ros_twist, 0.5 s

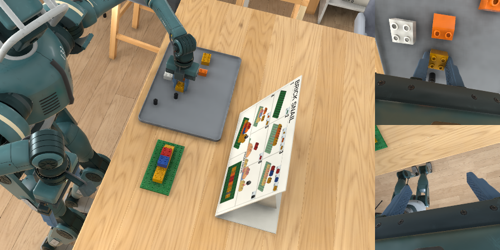R 325 -354 326, 0 0 -100, 0 -100 0, 110. L 422 321 21, 0 0 -100, 100 -5 0, 31. Base. Camera 645 -718 1241, -10 58 -81, 96 28 8

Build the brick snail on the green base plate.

right_twist: {linear: {x: 0.000, y: 0.000, z: 0.000}, angular: {x: 0.00, y: 0.00, z: 0.00}}
right_gripper: {position: 0.110}
left_twist: {linear: {x: 0.006, y: -0.052, z: 0.112}, angular: {x: 0.00, y: 0.01, z: 0.02}}
left_gripper: {position: 0.000}
cmd_vel: {linear: {x: 0.000, y: 0.000}, angular: {z: 0.000}}
